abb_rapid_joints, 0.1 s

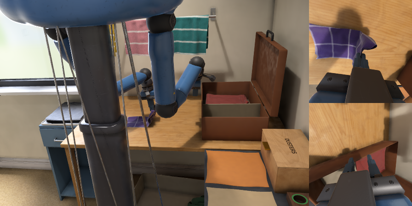R joints 25 -6 125 17 -91 -113, 465 -326 981, 53 8 -84, 85 1 53, 41. L joints -32 19 77 4 -91 32, 488 -61 857, 3 -10 -99, -1 -99 10, 3. Torso joints 749. Base. Camera -981 -388 1516, 90 19 -38, 17 -98 -8
T_ROB_R: MoveAbsJ [25.5,-5.9,124.8,17.2,-90.9,-112.7], vmax, fine, tool0;
T_ROB_R: g_MoveTo 40.9;
T_ROB_L: MoveAbsJ [-32.3,19.1,77.0,3.9,-91.3,32.1], vmax, fine, tool0;
T_ROB_L: g_MoveTo 2.8;
Set_torso [748.8];
Set_base [0.0,0.0,0.0];

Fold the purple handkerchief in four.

T_ROB_L: MoveAbsJ [-30.2,17.5,80.4,5.5,-92.4,30.2], vmax, fine, tool0;
T_ROB_L: g_MoveTo 0.0;
Set_base [0.1,0.1,0.0];
